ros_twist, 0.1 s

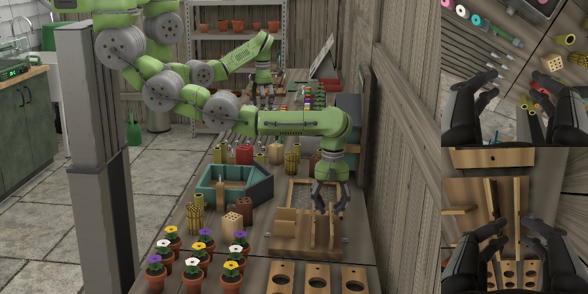R 665 -193 102, 0 0 -100, 100 -1 0, 22, tips 18 -19 147, 18 19 146, -18 19 146, -18 -19 146. L 400 479 212, 0 0 -100, 47 -88 0, 56, tips 18 36 147, 18 -36 146, -18 -36 146, -18 36 146. Base. Camera 609 -1493 771, -18 92 -35, 98 18 -3

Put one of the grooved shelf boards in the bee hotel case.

right_twist: {linear: {x: 0.015, y: -0.008, z: -0.094}, angular: {x: 0.00, y: 0.00, z: 0.00}}
right_gripper: {position: 0.022}
right_thumb: {thumb_x: 0.000, thumb_y: 0.000, thumb_z: 0.000}
right_index: {index_x: 0.000, index_y: 0.000, index_z: 0.000}
right_middle: {middle_x: 0.000, middle_y: 0.000, middle_z: 0.000}
right_ring: {ring_x: 0.000, ring_y: 0.000, ring_z: 0.000}
left_twist: {linear: {x: 0.000, y: 0.000, z: 0.000}, angular: {x: 0.00, y: 0.00, z: 0.00}}
left_gripper: {position: 0.056}
left_thumb: {thumb_x: 0.000, thumb_y: 0.000, thumb_z: 0.000}
left_index: {index_x: 0.000, index_y: 0.000, index_z: 0.000}
left_middle: {middle_x: 0.000, middle_y: 0.000, middle_z: 0.000}
left_ring: {ring_x: 0.000, ring_y: 0.000, ring_z: 0.000}
cmd_vel: {linear: {x: 0.000, y: 0.000}, angular: {z: 0.00}}
